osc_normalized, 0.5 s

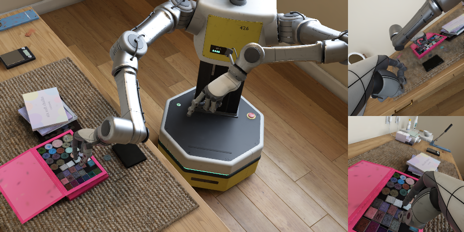R 782 -454 55, 24 -20 -95, -68 -73 -2, 6, tips 16 35 134, 17 66 135, 7 47 80, -11 43 71. L 595 -61 185, 12 -12 -99, -71 68 -17, 0, tips 27 -85 102, 31 -119 131, 6 -44 71, -10 -41 63. Camera 1711 -99 1319, -68 -4 -73, -14 99 8

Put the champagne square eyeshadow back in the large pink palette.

[-0.059, 0.033, 0.081, -0.010, -0.003, 0.564, 0.88, 0.000, 0.000, 0.000, -0.001, 0.007, 0.000, 0.000, 0.000, 0.000, 0.000, 0.000, 0.000, 0.000, 0.000, 0.000, 0.000, 0.000, 0.000, 1.00, 0.000, 0.000, 0.000, 0.000, 0.000, 0.000, 0.000, 0.000, 0.000, 0.000, 0.000, 0.000]
